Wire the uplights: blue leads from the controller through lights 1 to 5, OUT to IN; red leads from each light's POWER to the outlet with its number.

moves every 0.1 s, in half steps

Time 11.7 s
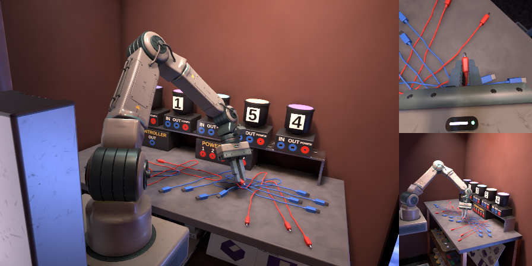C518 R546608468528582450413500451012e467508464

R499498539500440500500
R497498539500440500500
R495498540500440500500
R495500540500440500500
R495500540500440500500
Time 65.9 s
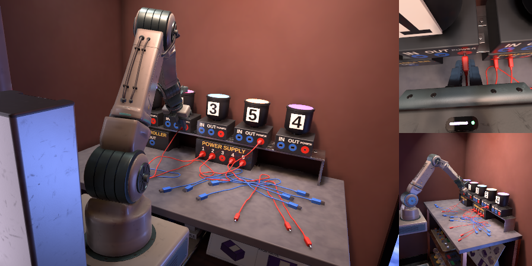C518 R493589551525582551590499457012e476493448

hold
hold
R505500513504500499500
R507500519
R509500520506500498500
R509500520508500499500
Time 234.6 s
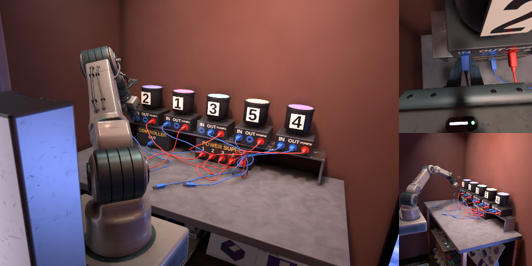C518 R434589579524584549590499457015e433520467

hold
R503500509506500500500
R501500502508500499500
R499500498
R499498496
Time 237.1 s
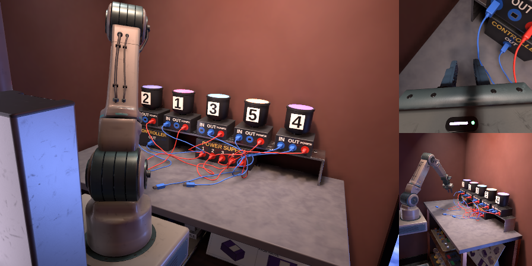C518 R427588546481582554594500533030e460491446

R494528443500442500500
R496528442498442501500
R498528441499442503500
R497528439499442503500
R496530437499442503500
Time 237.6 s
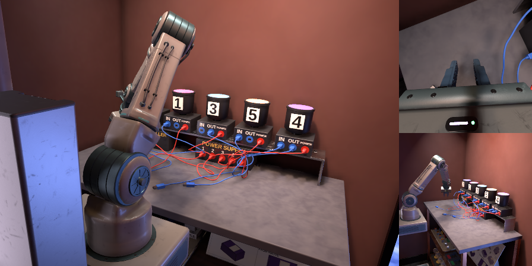C518 R425596530456582537563499578030e490497448

R499532432499444503500
R501534427498444501500
R499538422500448500500
R499540420500454500500
R502536429498468501500
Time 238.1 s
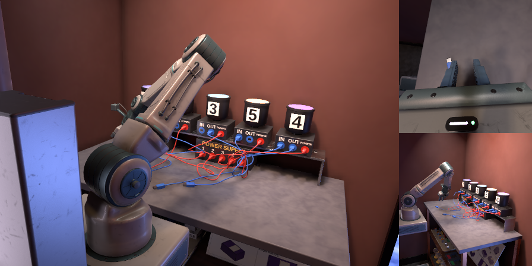C518 R425606509444582511518499598030e509510451

R503528444498482501500
R501516468
R500506489500498500500
hold
hold
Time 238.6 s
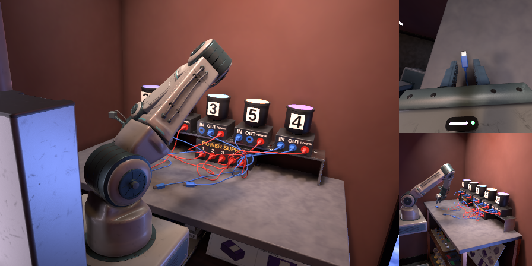C518 R425610501443582506510500600030e512512450

R492524496500498500500
R485550495500494500500
R486558497
R493550498
R497532497
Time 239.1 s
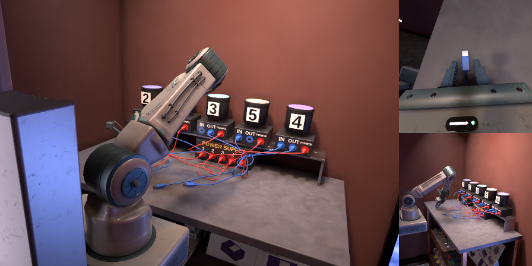C518 R422621501443582504507500600030e510518457

R498514501
R500504500
hold
R502500499500500500470
hold
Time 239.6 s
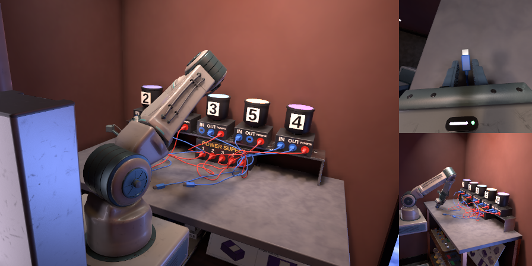C518 R422623500443582504507500600015e510519458

hold
hold
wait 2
R504474501500502500500
R510446503500506500500
R515424505500520500500
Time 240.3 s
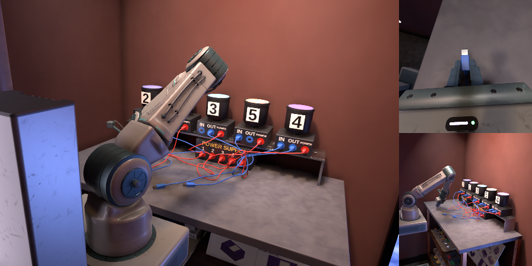C518 R423617501443582505509500600015e511515454

R521416511500536500500
R530418519500548500500
R537428525500554500500
R541442532500556500500
R545456537500558500500
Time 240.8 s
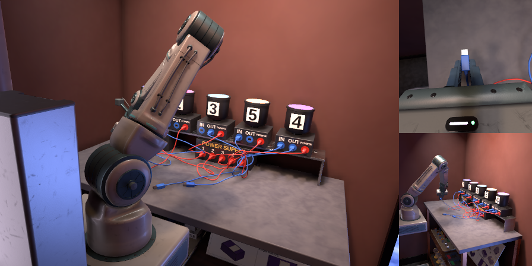C518 R432597507451582530551500586015e503494435

R551466541500558500500
R553472540500558500500
R554480542500558500500
R553484540500558500500
R552486538499554498500
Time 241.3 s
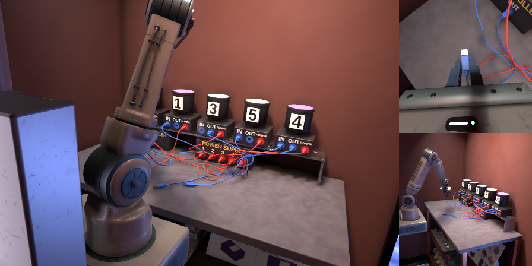C518 R446590518473582551589501546015e484483427

R551484535499550498500
R548484534499548498500e427490499
R549486535499548498500e434496505
R552488538500550500500e436502512
R558490543502552499500e435510521
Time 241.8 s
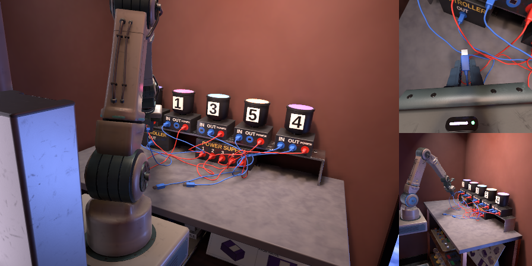C518 R460586527499582557600501501015e465481427

R564496547501552497500e438518533
R565504555499552498500
R562514560499546498500
R548526555499530498500
R530528542499516498500
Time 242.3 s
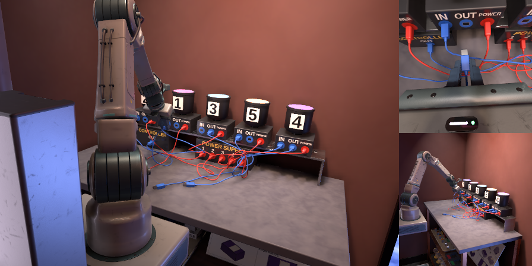C518 R475588542523582552592500460015e453488440

R515518522
R504506505502502499500
hold
hold
hold
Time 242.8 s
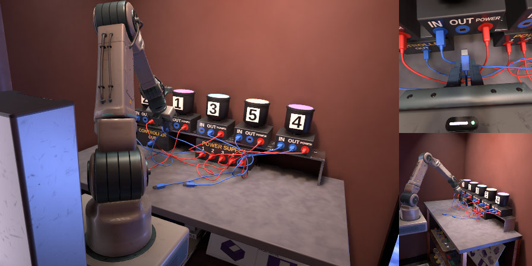C518 R477590545525582552590500457015e452491444

R505498515
R513496529
R517498534
R513498531
R511498526
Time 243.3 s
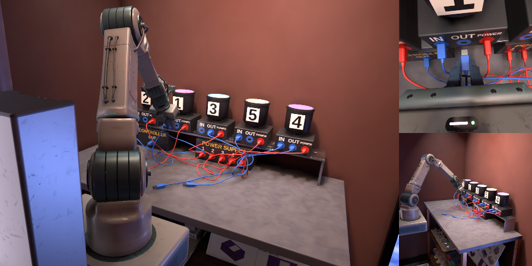C518 R480589551525582552590500457015e455493448

R511500524
R512500521
R508500516
R506500511
R503500508
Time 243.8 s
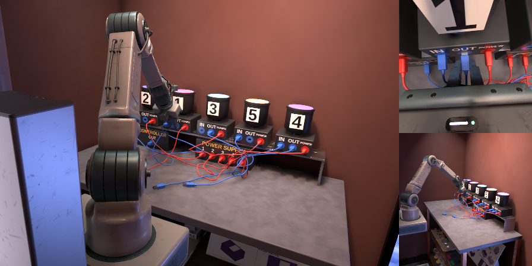C518 R482589555525582551590500457015e457496451

hold
hold
R505500513
R509500518504498499500
R509500520506498498500
R507500521506500498500
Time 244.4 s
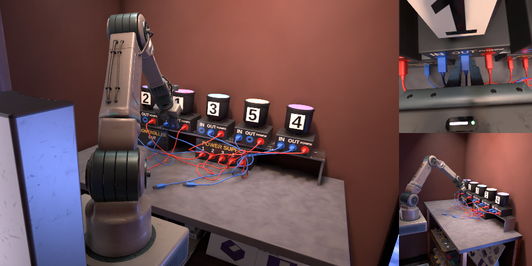C518 R483589557525582552590499457015e457496452

R507500519502500499500
R507498519497500503500
hold
hold
hold
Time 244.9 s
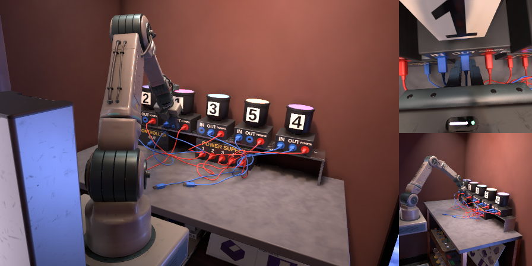C518 R483589557524584549590499457015e459497453

R503500509506500498500
R501500502508500497500
R499500498
R499500496
hold
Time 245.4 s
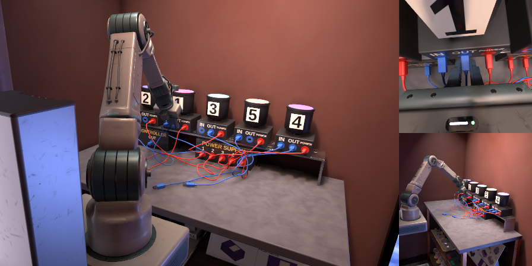C518 R483589557525582552590500457015e457496452

R499498496
hold
R497498497
R497498499
R501498502500498500500
R503498508
R505498513496500501500
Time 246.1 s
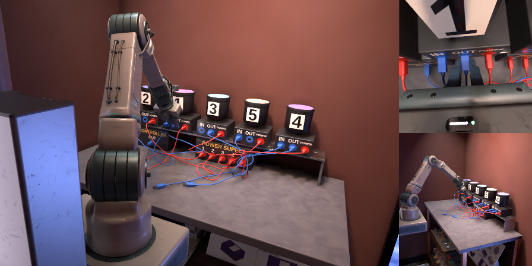C518 R483589557525582551590500457015e458496452

R506498517495500504500
R506500517506500500500
R506502517515500495500
hold
R506498517500498500500
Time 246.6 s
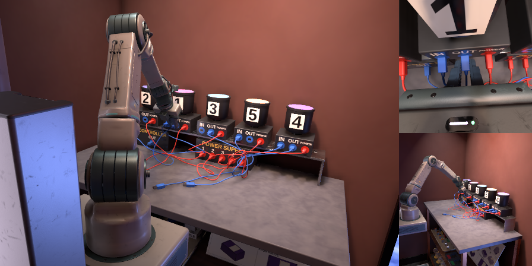C518 R483589557525581552590500457015e457497452

hold
hold
hold
R503500509
R499500504
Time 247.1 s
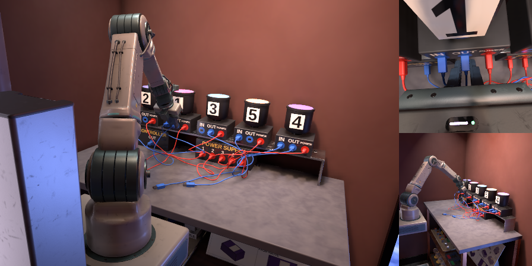C518 R483589557525583551590499457015e458496453

R498500501
R499498498
R499498498
R499498498
hold
R497498499
R497498497500500500515
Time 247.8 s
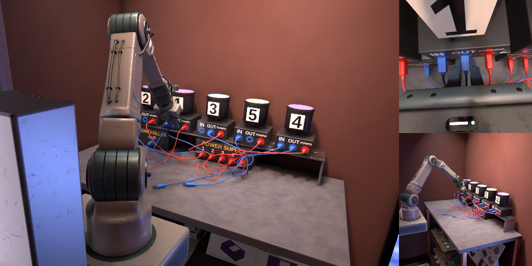C518 R483589557525582552590500457015e457496452

hold
hold
hold
R502498499
R497480486
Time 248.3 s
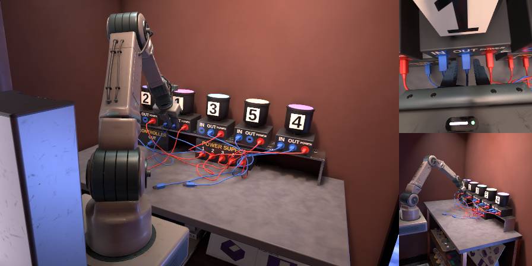C518 R482589556525582552590500457030e457496451

R493462469500496500500
R494456447500480500500
R501464432500466500505
R511486430499462503500
R515506437499460503500
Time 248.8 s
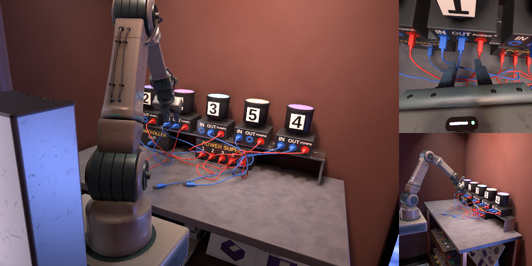C518 R482581542513582556597500477035e467485436

R517516447500458500500e575486460
R517518453500460500500e574494469
R517522458500460500500e582502473
R519524459500456500500e589510474
R520524455498454501500e592516473
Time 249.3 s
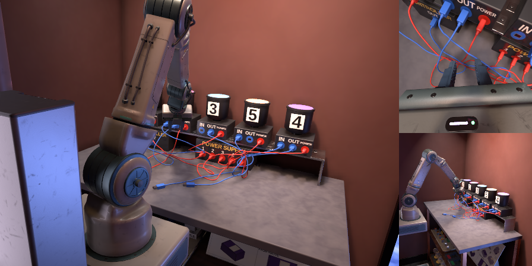C518 R486586529491582557599500516035e488484427

R521524452498450501500e596522472
R522526449501446502500e600530470
R523528447503444501500e599536468
R523528445502444499500e590540472
R524528442500442500500e578542476
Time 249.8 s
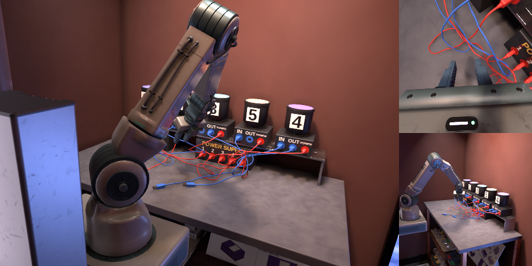C518 R492594515465582546579500561035e513492418

R526530442498442501500e569544479
R526532437500444500500e562544482
R529536434500446500500
R532538429500448500500
R535538428500452500500
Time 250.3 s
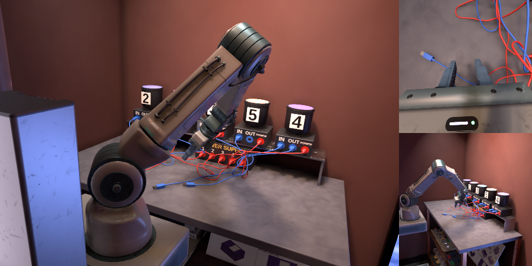C518 R499603497447582522537500593035e530504413

R536536429500460500500
R531532440497476499500
R522524456497488499500
R511512479
R502504495500498500500
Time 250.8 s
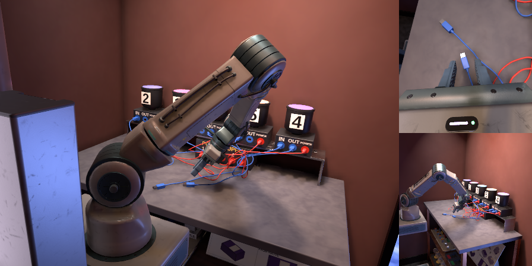C518 R506610483443582510517500599035e536508408

hold
hold
hold
R494526500
R487550498
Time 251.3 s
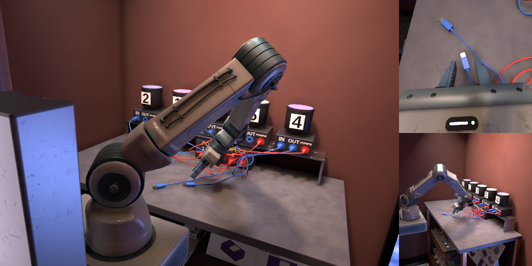C518 R505614483443582509517500599035e537510409

R487558500
R493550498
R496532499
R498514501
R500504500
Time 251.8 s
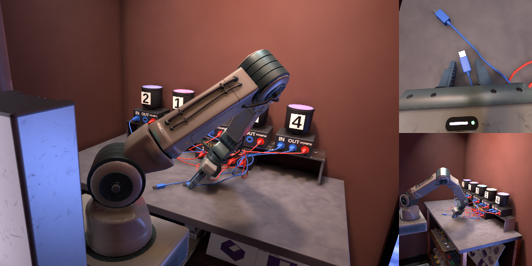C518 R504623483443582509517500599035e540516413

R500502500500500500465
hold
hold
hold
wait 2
R503478503
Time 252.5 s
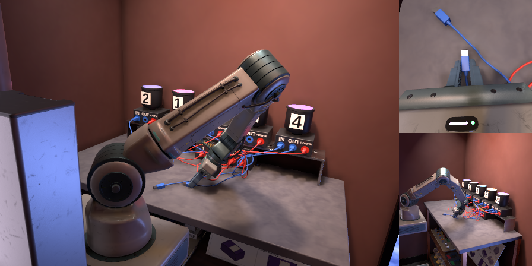C518 R504623483443582509517500599015e540516413

R505452507500504500500
R505432509500518500500
R505424515500534500500
R505428519500546500500
R503436525500550500500
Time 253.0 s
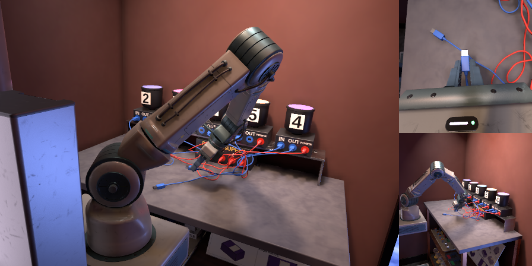C518 R505606487447582522539500592015e532503405

R501446532500554500500
R500452534501554502500
R498458537501554502500
R497464539500556500500
R494470543500556500500
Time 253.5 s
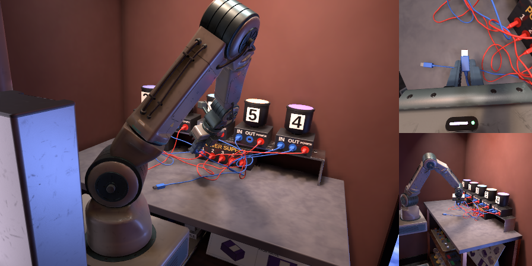C518 R505593496465582545579501561015e517490402

R495474544502554499500
R495478544500554500500
R493484545499554498500
R492488543499550498500
R495490540500544500500
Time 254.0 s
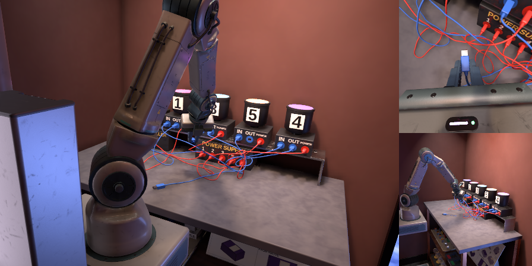C518 R503588508492582556599500515015e497482410

R498490537500540500500
R499494532500534500500
R498496529500528500500e450498533
R499498528500526500500e453500534
R500500530499526498500e450502537
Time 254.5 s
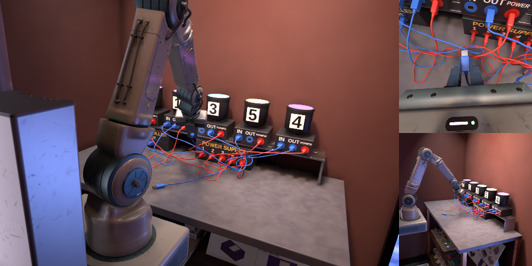C518 R503586517509582557599501483015e481480420

R500504536499528498500
R504508539500528500500
R505508543502528499500
R509514543502522499500
R511520541500514500500
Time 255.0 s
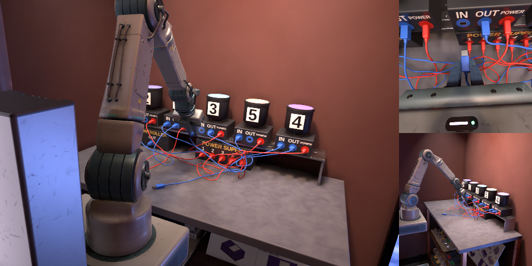C518 R504588528523582553592500460015e468484434

R509516524500508500500
hold
hold
hold
R506496517
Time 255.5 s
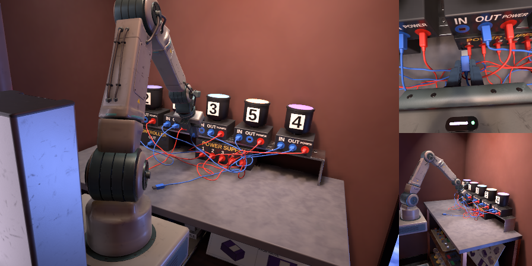C518 R506590531525582552590500457015e466486438

R511492530e514510516
R513496536e518512519
R516498532
R514500527
R510500522
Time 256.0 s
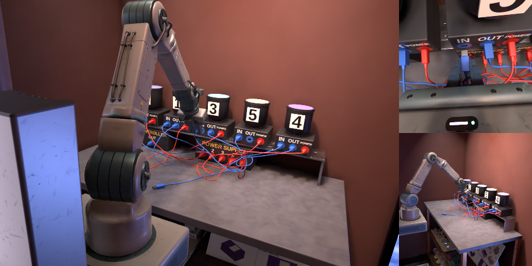C518 R509589540525582552590500457015e470489443

R509500520
R509500518
hold
R503498508
hold
